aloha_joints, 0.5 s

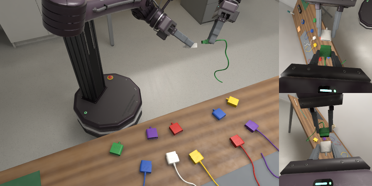R joints 92 54 -108 132 -49 -77 -71, 526 -176 238, 92 -11 -38, 16 -78 61, 38. L joints 95 -2 -94 44 -63 37 154, 594 -149 254, -11 -62 -78, -16 78 -61, 38. Torso joints 772. Camera 599 -803 710, -24 58 -78, 92 39 1
[1.663, -0.036, -1.649, 0.770, -1.091, 0.642, 2.684, 0.34, 1.598, 0.946, -1.883, 2.307, -0.852, -1.339, -1.241, 0.34, 0.772]

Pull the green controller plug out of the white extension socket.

[1.758, 0.051, -1.630, 0.804, -1.195, 0.712, 2.640, 0.00, 0.991, 0.928, -1.262, 2.163, -0.960, -1.424, -1.230, 0.00, 0.772]
